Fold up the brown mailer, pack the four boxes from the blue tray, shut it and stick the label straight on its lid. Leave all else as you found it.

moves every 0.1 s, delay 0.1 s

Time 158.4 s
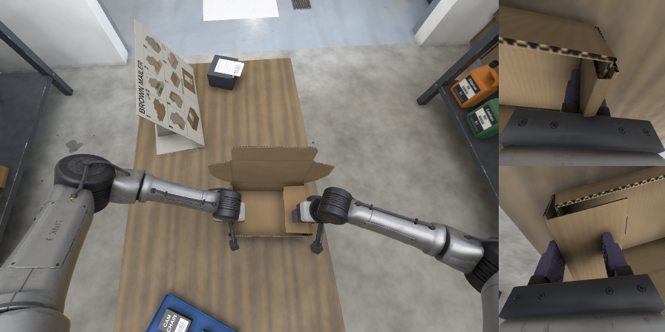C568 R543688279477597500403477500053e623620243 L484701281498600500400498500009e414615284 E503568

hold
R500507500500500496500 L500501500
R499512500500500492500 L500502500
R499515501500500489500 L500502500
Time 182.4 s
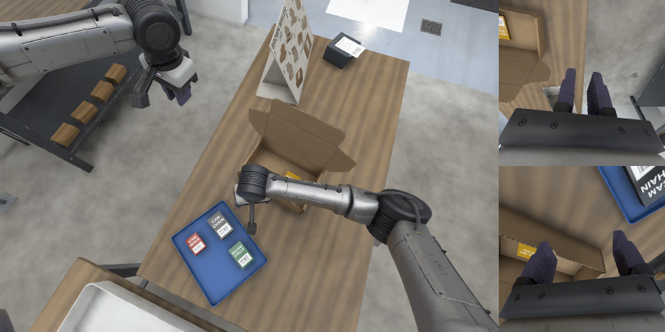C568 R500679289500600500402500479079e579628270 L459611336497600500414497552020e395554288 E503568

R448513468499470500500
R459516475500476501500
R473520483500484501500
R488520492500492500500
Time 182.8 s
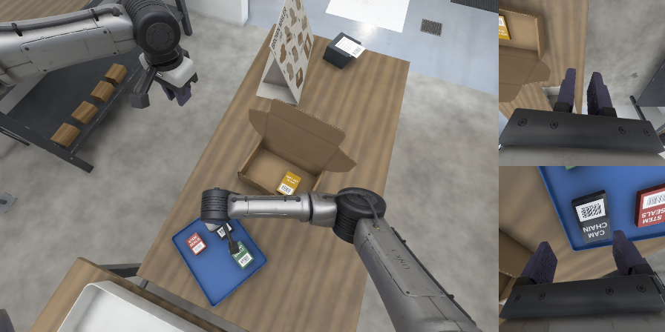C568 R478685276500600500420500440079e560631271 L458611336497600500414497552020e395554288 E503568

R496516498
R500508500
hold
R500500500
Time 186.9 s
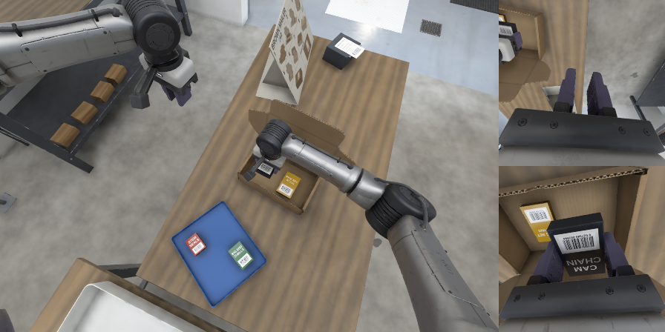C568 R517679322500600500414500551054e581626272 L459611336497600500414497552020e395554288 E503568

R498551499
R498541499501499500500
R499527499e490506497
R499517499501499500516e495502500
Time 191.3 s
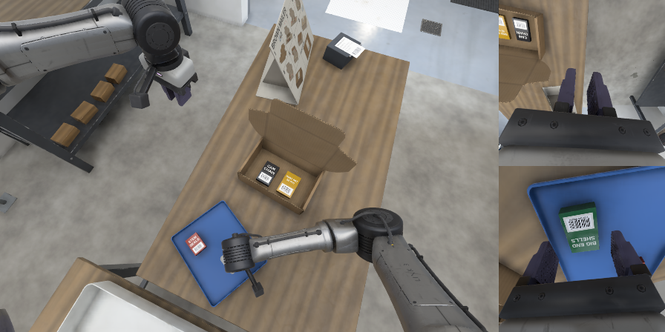C568 R494694251500600500425500434074e574638261 L459611336497600500414497552020e395554288 E503568

R500522499
R500519500
R500515500
R500509499
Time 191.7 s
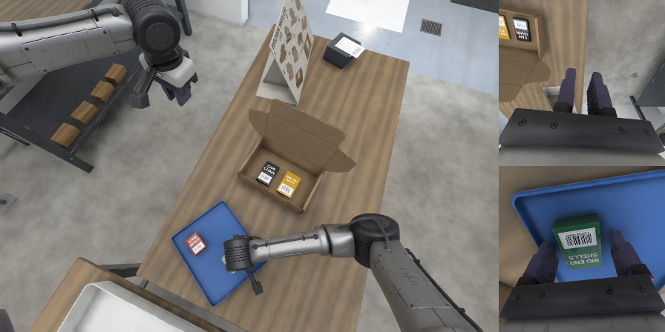C568 R494702251500600500425500434074e574641259 L459611336497600500414497552020e395554288 E503568

hold
hold
R500499501500500500466
hold
hold
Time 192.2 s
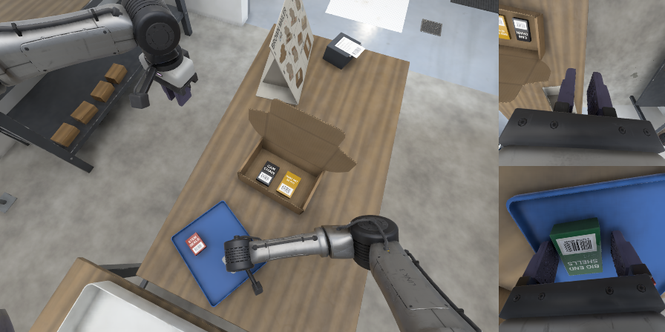C568 R494704250500600500425500434074e573641258 L459611336497600500414497552020e395554288 E503568

hold
hold
hold
hold
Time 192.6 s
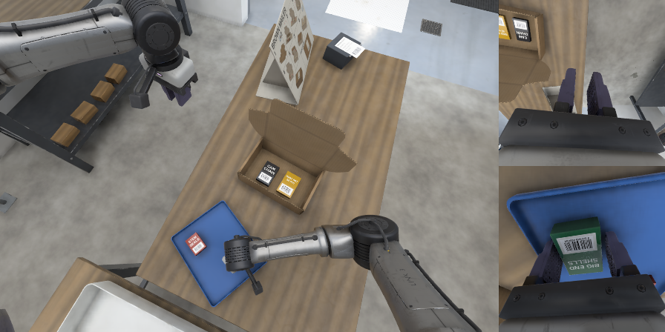C568 R494704250500600500425500434057e573641258 L459611336497600500414497552020e395554288 E503568

hold
hold
hold
R500490500
R501478501500501500500e502493508
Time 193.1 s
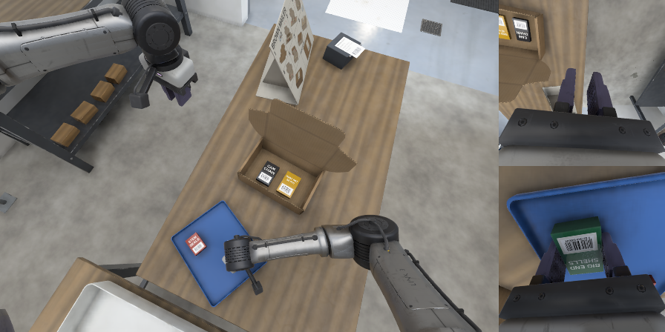C568 R494704250500600500425500434049e573641258 L459611336497600500414497552020e395554288 E503568

R503464504500503500500e505488512
R507457510500506500500e510487513
R517463524500514500500e520487509
R527474538499522500500e529486504
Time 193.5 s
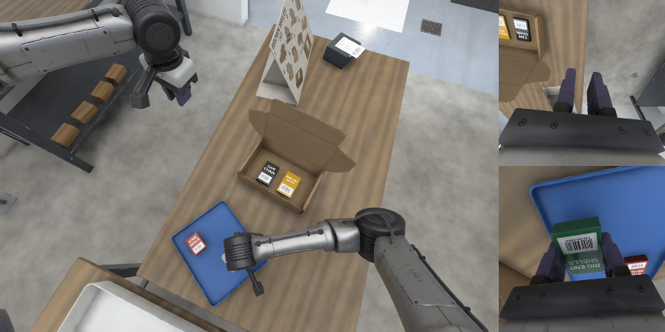C568 R495690252500600500422500438049e576637262 L459611336497600500414497552020e395554288 E503568

R535482547499528500500e534486500
R537485551500530499500e533486499
R537486551500531499500e530486498
R537486552500531500500e527486498
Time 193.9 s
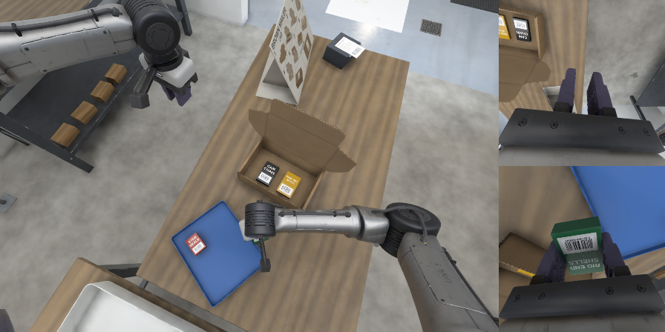C568 R508681271500600500404500472049e589631263 L459611336497600500414497552020e395554288 E503568

R538486552501531500500e524486499
R538486552501531500500
R537487551500531500500
R534492548500529500500
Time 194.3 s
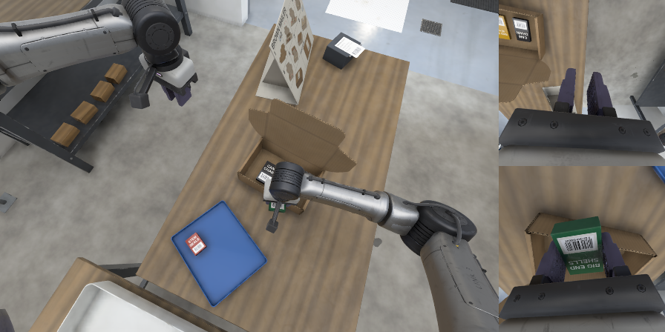C568 R524675294500600500402500518049e600625262 L459611336497600500414497552020e395554288 E503568

R527507537500522499500
R517524525501515499500
R507541511501507500500
R501550502e490514494
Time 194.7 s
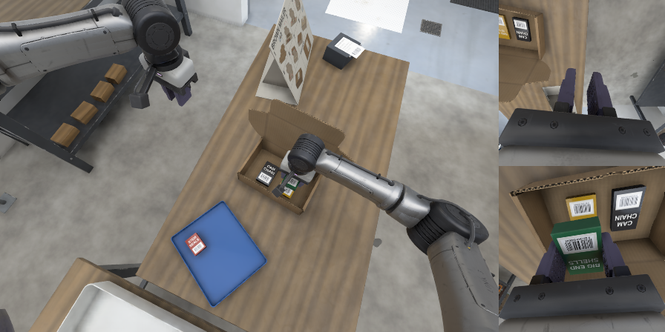C568 R536677310500600499414501551049e601624262 L459611336497600500414497552020e395554288 E503568

R499546499
R499536499
R499524499
R500515499500500500517
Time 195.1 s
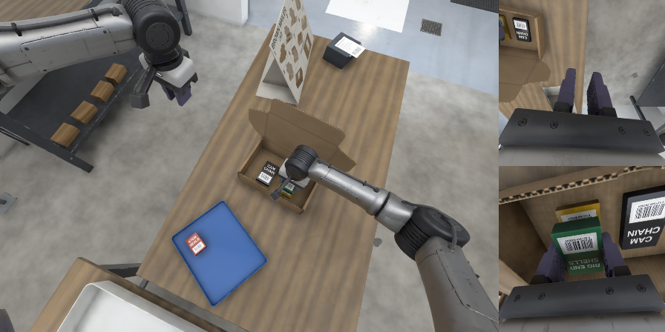C568 R537696311500600500415500552049e597630260 L459610336497600500414497552020e395554288 E503568

R500506500
hold
hold
hold
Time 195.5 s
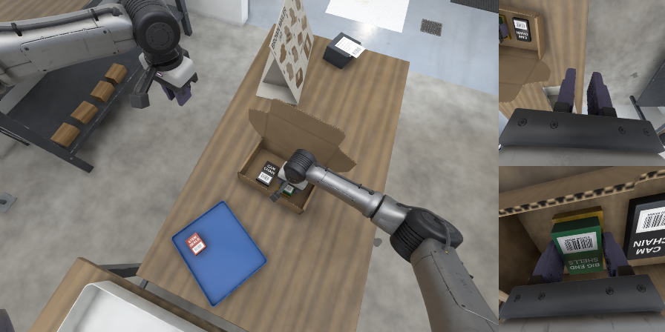C568 R537700311500600500415500552059e596631259 L459610336497600500414497552020e395554288 E503568

hold
hold
hold
R500490500
R500476500
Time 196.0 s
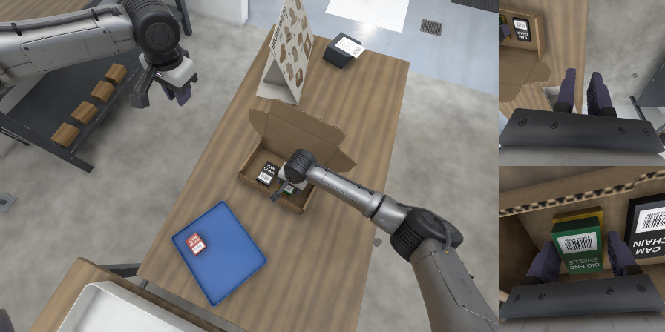C568 R537699311500600500415500552066e596631259 L459611336497600500414497552020e395554288 E503568

R500459501
R499449500500499500503
R493451495500497500500e509483510
R484460489500493500500
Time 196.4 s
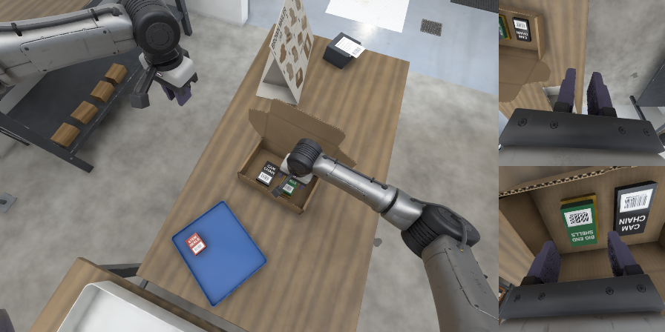C568 R536681311500600500414500551066e600627261 L459611336497600500414497552020e395554288 E503568

R468479480499486500500
R453496471499479500500
R445506465500476500500
R443509464500475500500
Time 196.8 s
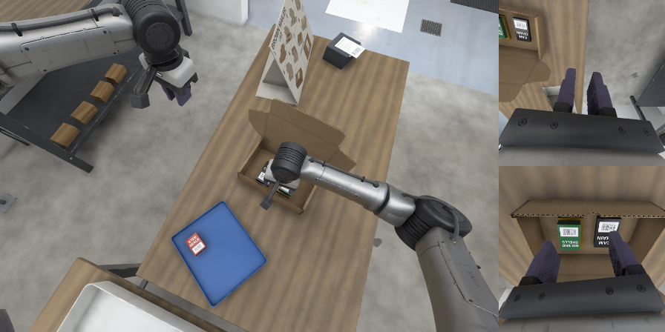C568 R521674301500600500404500529069e596625265 L459611336497600500414497552020e395554288 E503568

R443509464500475500500e459510510
R443509464500475500500e457508510
R444509464500475500500e454508507
R444509463500475500500e451507504
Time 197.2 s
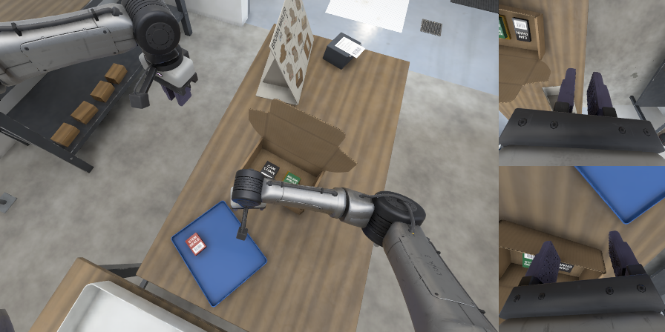C568 R497678285500600500400500492069e579629269 L459610336497600500414497552020e395554288 E503568

R443509464500475500500e448506502
R444509465500475500500e446505500
R444509464499475500500e445503497
R446510465499476501500e446501493
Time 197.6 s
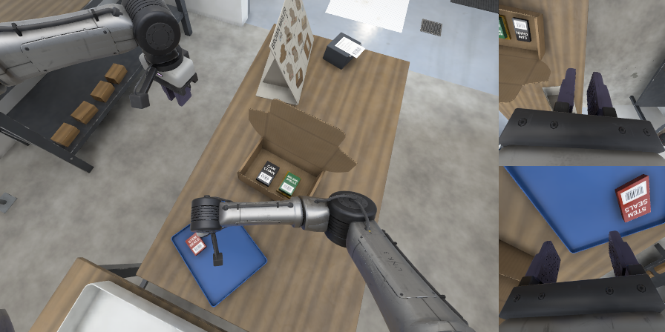C568 R473682270501600500410501456069e557632270 L459611336497600500414497552020e395554288 E503568

R457515472500481501500
R471519481500487500500
R486520491500493500500
R495516498
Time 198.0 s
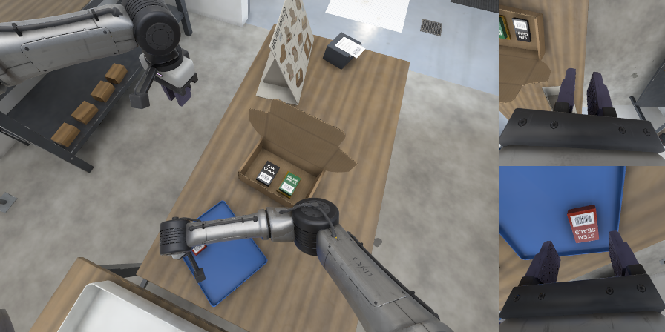C568 R456689259501600500424500435069e538633266 L459611336497600500414497552020e395554288 E503568

R501509501
hold
hold
hold
R500508500
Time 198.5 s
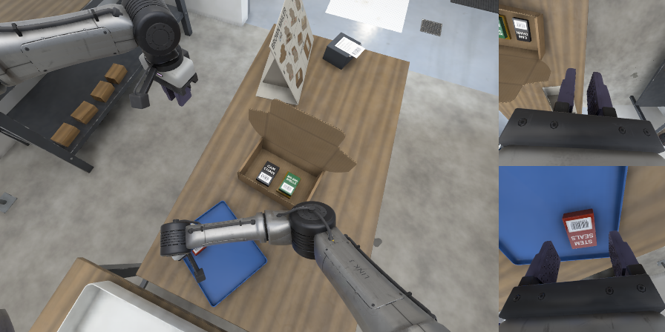C568 R456692259500600500425500434069e536635264 L459611336497600500414497552020e395554288 E503568

R500515500
R500520499
R500520500
R500518500
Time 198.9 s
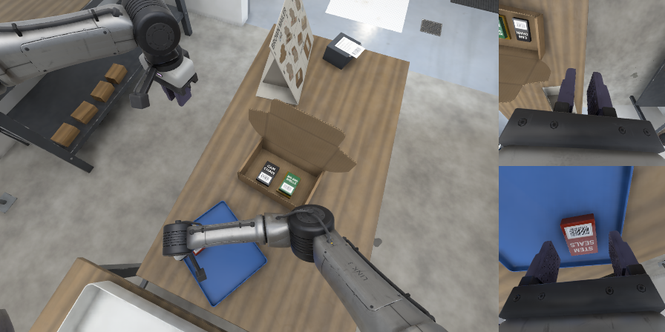C568 R456698259500600500425500434069e536636262 L459611336497600500414497552020e395554288 E503568

R500514500
R500507500
hold
hold
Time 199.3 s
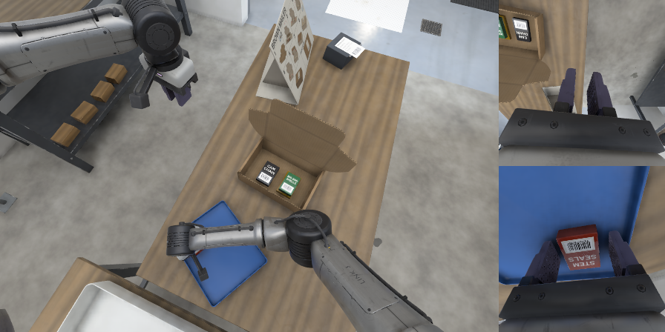C568 R456704258500600500425500434069e535638260 L459611336497600500414497552020e395554288 E503568

R500500501500500500466
hold
R500500500
hold
hold
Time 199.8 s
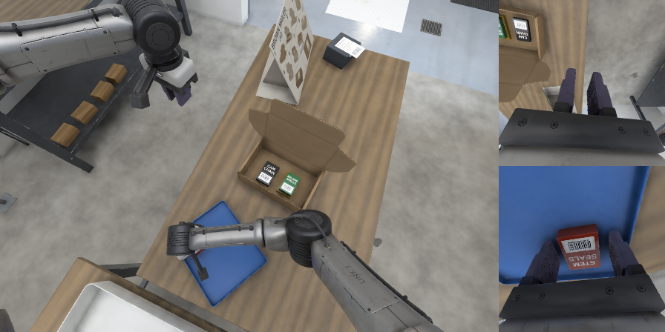C568 R456704259500600500425500434066e535638260 L459611336497600500414497552020e395554288 E503568

hold
hold
hold
hold
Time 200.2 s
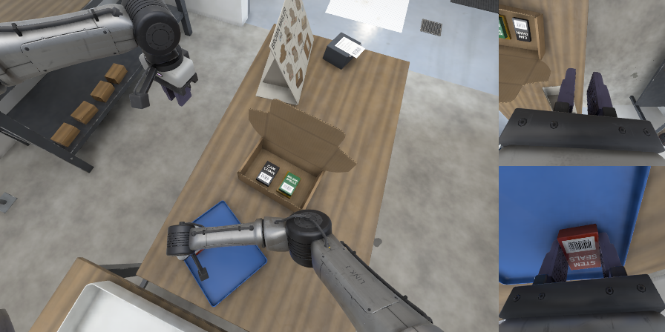C568 R456704259500600500425500434043e535638260 L459611336497600500414497552020e395554288 E503568

hold
R500500500500500500490
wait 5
R500490500
R500478501500501500500e504493510
R503464504500502500500e507489516
R509458509500505500500e512488517
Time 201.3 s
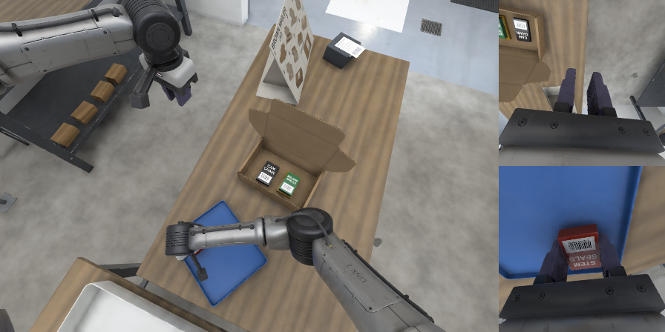C568 R456699259500600500424500435043e536636262 L459611336497600500414497552020e395554288 E503568

R521464521500512500500
R533475533500519499500
R541484541499523499500
R544488545500525500500
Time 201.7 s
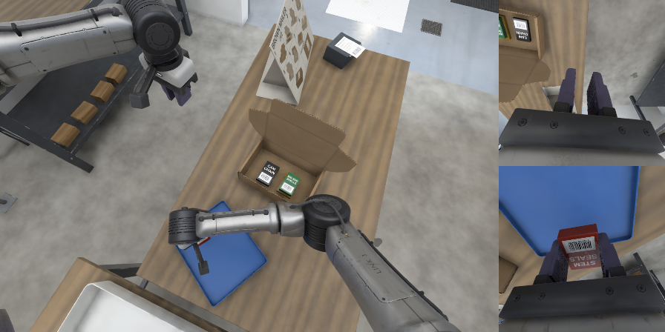C568 R464684267500600500414500448043e545632268 L459611336497600500414497552020e395554288 E503568

R545489546500526500500e542493507
R546489546500526500500e539491506
R545489546500526500500e536492504
R545489546500526500500e533492503
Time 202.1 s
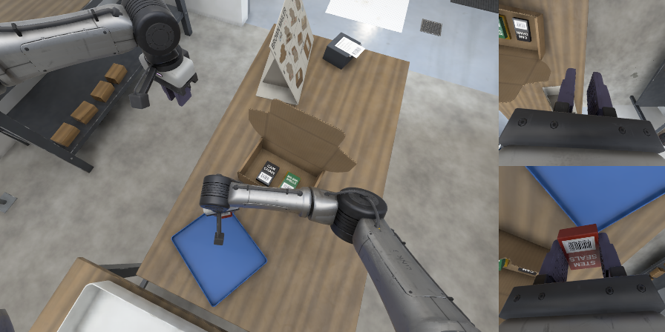C568 R483679287500600500401500484043e563630271 L459611336497600500414497552020e395554288 E503568

R545489546500526499500e529491502
R545488546500526499500e526490502
R544489545500526500500e523490502
R542493543501525500500e519491502
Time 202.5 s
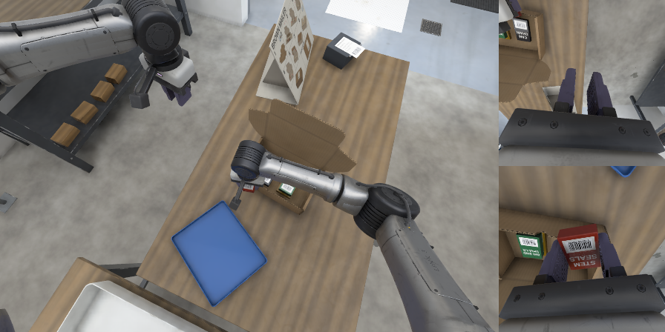C568 R502674307500600499403500523043e576626273 L459611336497600500414497552020e395554288 E503568

R533506534501519500500
R522522523500513500500
R511540511500507500500
R503550503
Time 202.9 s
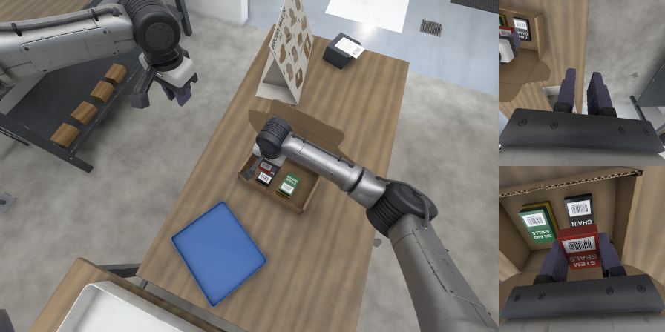C568 R516676322500600499414500550043e581624272 L459611336497600500414497552020e395554288 E503568

R499546499
R498536498
R499524499
R499515499500499500518
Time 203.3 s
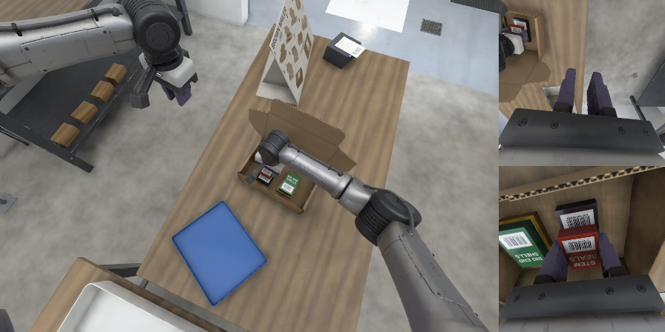C568 R517695323500600500415500552043e576630269 L459611336497600500414497552020e395554288 E503568

R500506500
hold
hold
hold
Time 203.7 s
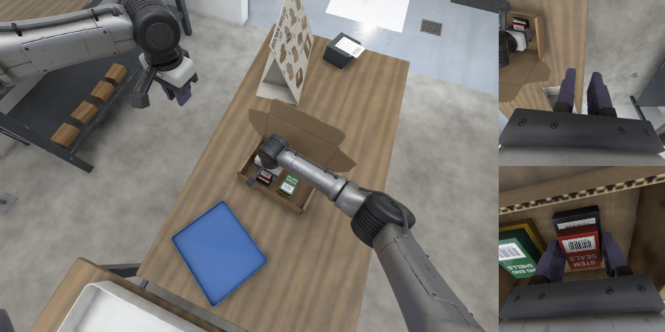C568 R517699323500600500414500552057e575632268 L459611336497600500414497552020e395554288 E503568

hold
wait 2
R500489500e505494504 L507505504500507499520
R500476500 L515511508500516497500
R501459501 L526518514501527494500
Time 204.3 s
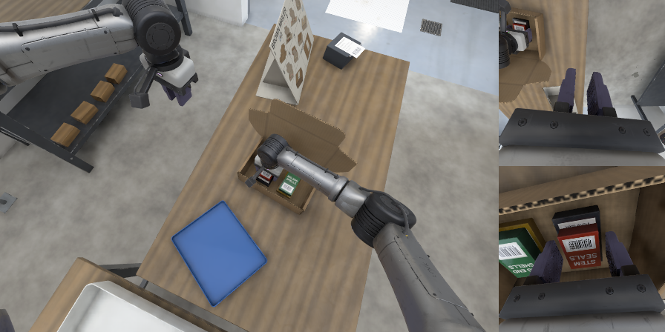C568 R517697322500600500414500551061e575631269 L459611337497600500417498555020e396555288 E503568

R502448500500499500479 L534523518502535493500
R506444496501495500500 L538526520502539492500
R514445490502489500500e531480504 L539527521501541492500e534523514
R526450481504479501500e544478498 L539527520501542492500e537523513
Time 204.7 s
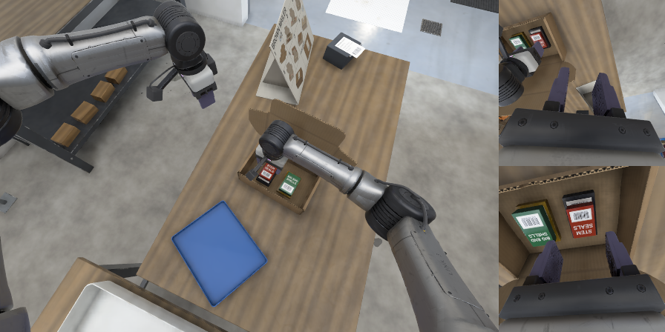C568 R518677322500600501413499549059e583625271 L473621344507600500451503587040e405563294 E503568

R537456475505470501500e555476489 L540527520502542491500e540525511
R546461474506464501500 L539527519502541491500
R551463478506460501500 L538527519502540492500
R555466484507458501500 L534527517502535493500
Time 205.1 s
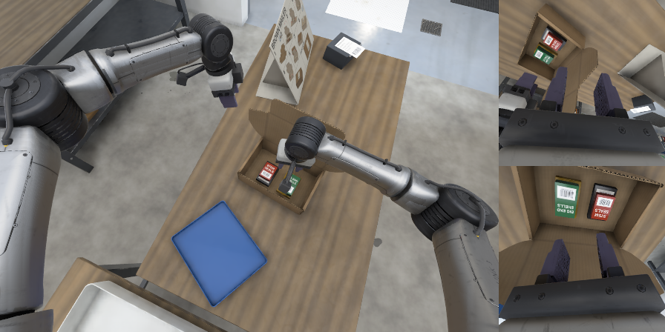C568 R533657313496600508401496511040e605615268 L489632352518598494511504599040e423574299 E503568

R557470490507456502500 L528527513501528494500
R559476497507455502500 L518523506501517497500
R559482504507457502500 L509516501501507499500
R552491510507462502500
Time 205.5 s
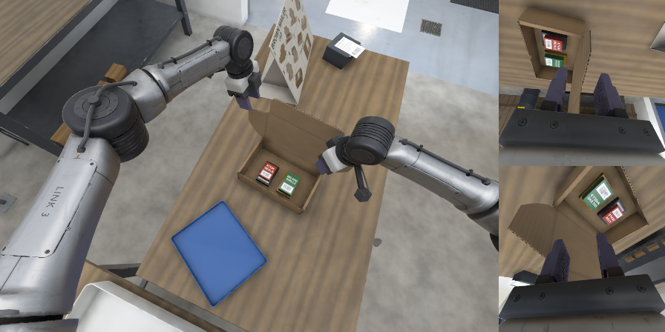C568 R557644308487598513415496448040e628601253 L501643358522596486550501586040e442584299 E503568

R543501513506468501500 L500502501
R525508510504480500500
R509510506502491500500
R501507502
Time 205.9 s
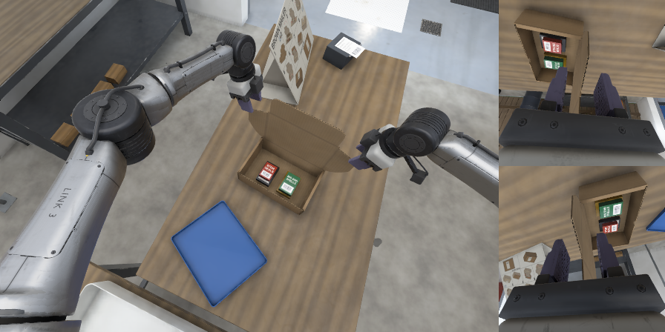C568 R575643313478597514446500416040e637595244 L502645358522597487552500586040e444585299 E503568

hold
hold
hold
R497510501 L502509499
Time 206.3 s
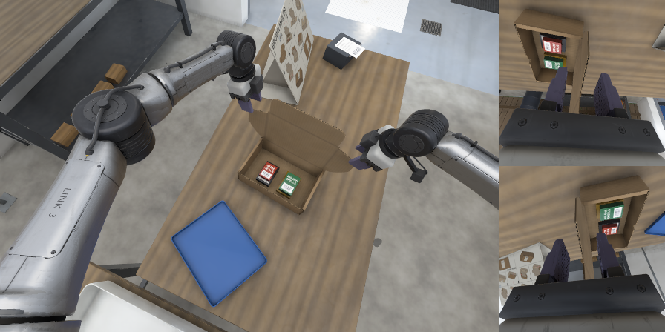C568 R575645313478597514448500414040e637595244 L502645358522597487552500586040e444585299 E503568

R495519503 L504519497
R494526503 L506526495
R494528503 L506527496
R494525503 L506525497
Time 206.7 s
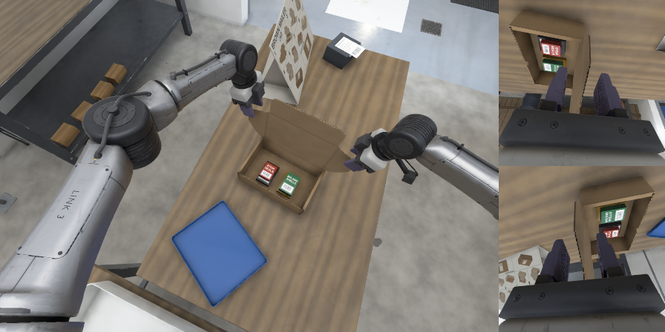C568 R574652314478597513448500415040e635598245 L503652357522597486552500586040e446589298 E503568

R495519503500500500460 L504520498500500500460e510507496
R498510502 L502511499
R499504501
hold
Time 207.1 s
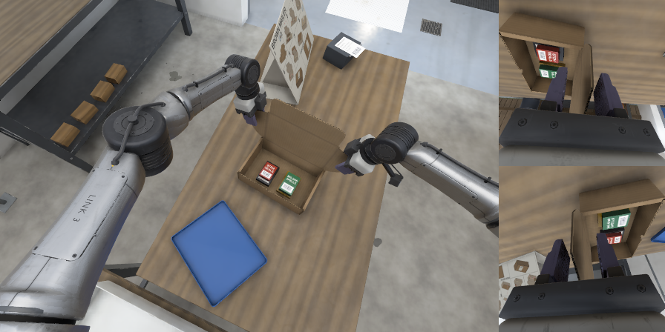C568 R572660315478597513448500414040e632603246 L505660356522597486552500586036e451593297 E503568

hold
hold
hold
hold
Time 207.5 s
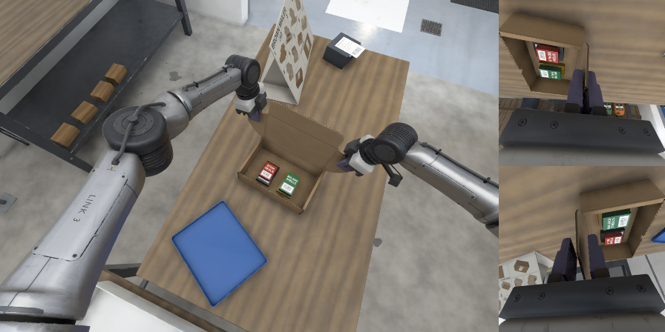C568 R572660315478597513448500415015e632603246 L505660356522597486552500586003e451593297 E503568

hold
hold
R500500499500502500500 L500500499500498500500
R498500497500511500500e502498498 L498500497500489500500
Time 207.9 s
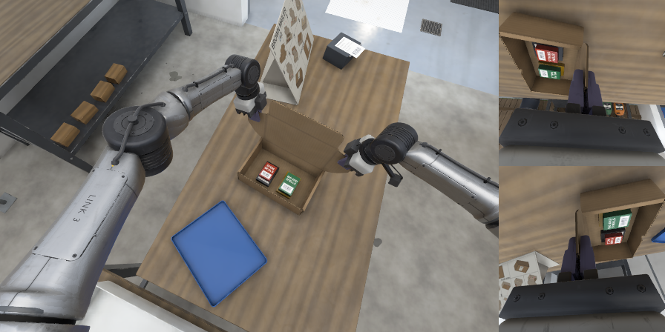C568 R572660315478597513448500415002e632603246 L505660356522597486552500586003e451593297 E503568

R495500494500522500500 L497500493500478500500
R493500493500528500500 L496500491500472500500
R492500493500529500500 L497500490500471500500
R492500495500528501500 L498500490499472500500
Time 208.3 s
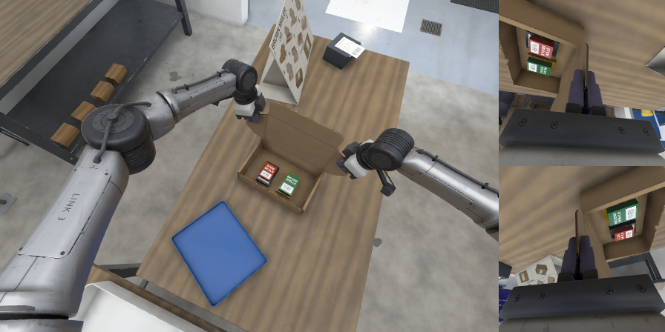C568 R570660313483597519427501432002e633603245 L504660353525597494527499596003e440592298 E503568

R492500496499528501500 L500500490499472500500
R491500497499528501500 L501500491499471500500e487491501
R490500497499529500500 L502500491499471500500
R490500498499529500500 L502500491499472500500
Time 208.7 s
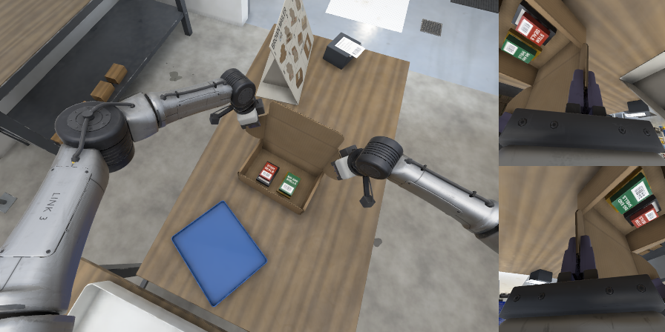C568 R567660311492597525405500468002e631607245 L504660349526596504485500599003e432590298 E503568

R490500499499528500500 L503500491500472500500
R490500500499528500500 L504500491500472500500
R490500501500528500500e486511511 L505500491500471500500
R489501500503528499500e485512510 L505501490502471498500
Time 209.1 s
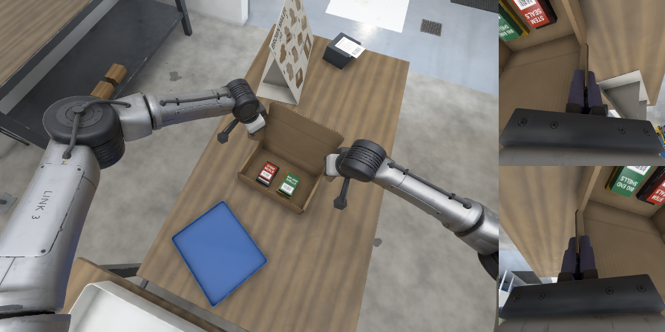C568 R563660311503596526400500510002e625613248 L505660345522596515446500584003e430588298 E503568

R487503498507528497500e482516508 L503503488505472495500
R484506494513527495500 L500507484510473491500
R483509491517524493500 L498510482514476487500
R486511488519514492500 L495512482516485486500
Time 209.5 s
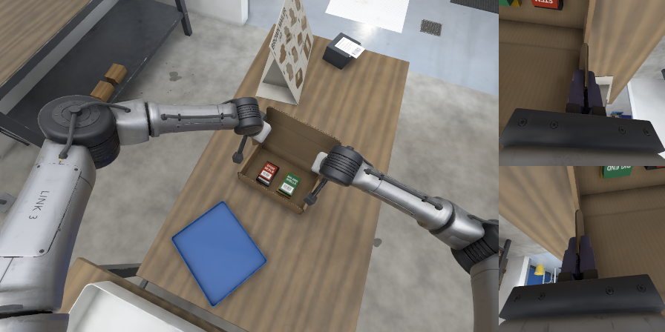C568 R557662310519593532413500550002e618620251 L507662340520593532416499554003e427588297 E503568

R489513486518505490500 L493513484517495487500
R492514486518501489500 L493515486518499488500
R492515487517500489500e490514495 L493516487517500489500e478535480
R493516488517499489500e488513496 L494517489517500489500e481537477
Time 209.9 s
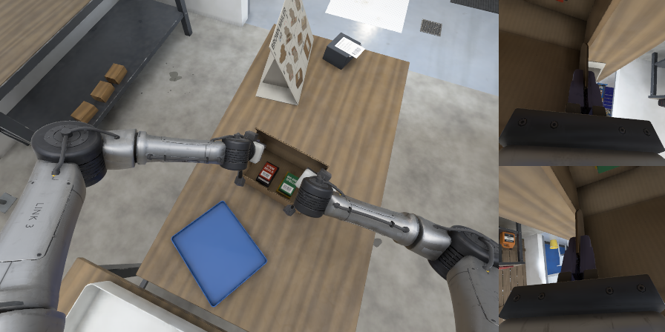C568 R553667305536576554420495560002e612628249 L504667334531576557410504543003e416600291 E503568

R493517490518500489500e486515495 L495518490518500488500e484541473
R494518491518500489500e485516495 L495519491518500489500
R494517492516500490500e485514496 L495518492516500490500
R496511495510499493500 L497512495510500494500
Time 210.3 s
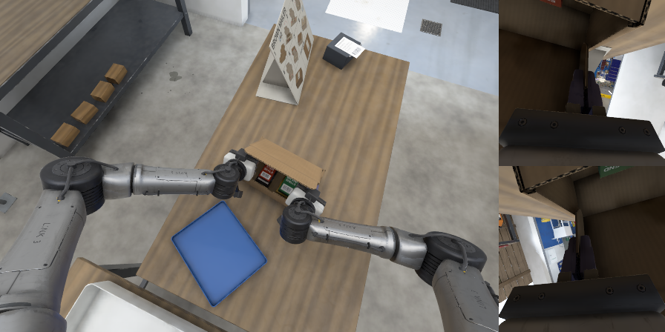C568 R550674300547552572419493558002e606634247 L502674329542552575411507545003e409617281 E503568

hold
L501502500500500500500
hold
hold
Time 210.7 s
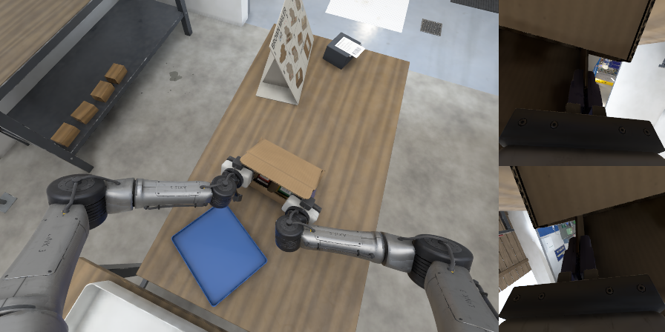C568 R549677299549543576418492557002e603636246 L501677328544542579411508545003e408623276 E503568

R500500500500500500518 L501501500
hold
hold
hold
hold
